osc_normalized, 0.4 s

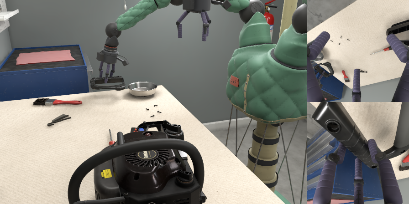R 730 -346 76, 21 -8 -98, 10 99 -6, 43. L 469 157 338, 0 0 -100, 0 100 0, 102. Camera 895 1092 504, -26 -89 -36, -96 28 -1

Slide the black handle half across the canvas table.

[-0.006, 0.005, 0.006, 0.000, 0.000, 0.000, 0.32, 0.000, 0.000, 0.000, 0.000, 0.000, 0.000, -1.00]
